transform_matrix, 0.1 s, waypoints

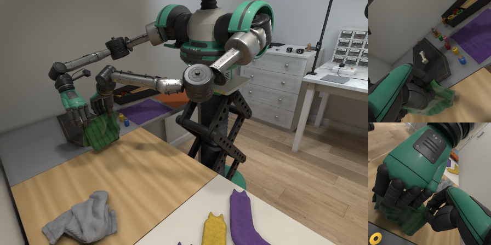R 545 -212 921, 0 3 -100, 2 100 3, 0, tips 16 45 121, 21 59 125, 4 60 124, -13 57 121, -28 59 109. L 445 -205 920, -1 0 -100, 1 100 0, 0, tips 16 -44 122, 21 -59 124, 4 -58 124, -12 -56 122, -28 -57 109. Base. Camera 772 616 1330, -59 -63 -50, -71 70 -5
right matrix: -1.000 0.023 0.004 0.545 0.023 0.999 0.026 -0.212 -0.003 0.026 -1.000 0.921; gripper: 0.000; thumb: 0.016 0.045 0.121; index: 0.021 0.059 0.125; middle: 0.004 0.060 0.124; ring: -0.013 0.057 0.121; little: -0.028 0.059 0.109
left matrix: -1.000 0.007 -0.006 0.445 0.007 1.000 -0.004 -0.205 0.006 -0.004 -1.000 0.920; gripper: 0.000; thumb: 0.016 -0.044 0.122; index: 0.021 -0.059 0.124; middle: 0.004 -0.058 0.124; ring: -0.012 -0.056 0.122; little: -0.028 -0.057 0.109
base: 0.000 0.000 0.000

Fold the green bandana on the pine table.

right matrix: -1.000 0.024 0.001 0.546 0.024 1.000 0.020 -0.214 0.000 0.020 -1.000 0.922; thumb: 0.016 0.052 0.118; index: 0.021 0.052 0.122; middle: 0.004 0.059 0.124; ring: -0.013 0.056 0.121; little: -0.027 0.060 0.109
left matrix: -1.000 0.007 -0.004 0.444 0.007 1.000 -0.008 -0.208 0.004 -0.008 -1.000 0.921; gripper: 0.001; thumb: 0.017 -0.052 0.118; index: 0.020 -0.052 0.122; middle: 0.004 -0.057 0.124; little: -0.027 -0.058 0.109
